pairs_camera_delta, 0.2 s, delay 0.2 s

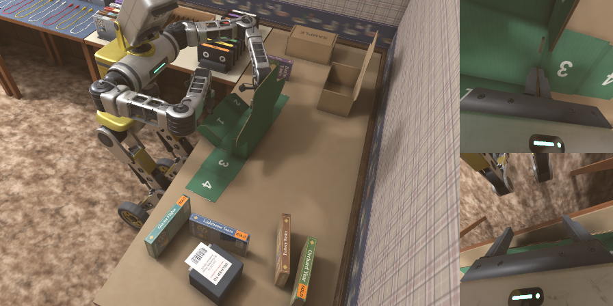R -113 -150 1414, -5 65 75, 49 -64 59, 100. L 128 -158 1445, -2 67 74, 49 -64 59, 3. Base. Camera 1009, 4 -66 -75

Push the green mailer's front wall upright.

R: position x=+44 y=-14 z=-50 rotation rx=-0.1 ry=+0.0 rz=+0.0 | L: position x=+0 y=+7 z=+10 rotation rx=+0.5 ry=-1.1 rz=+1.1 grip=+2 | base forward=+0 left=+0 turn_left=+0.0
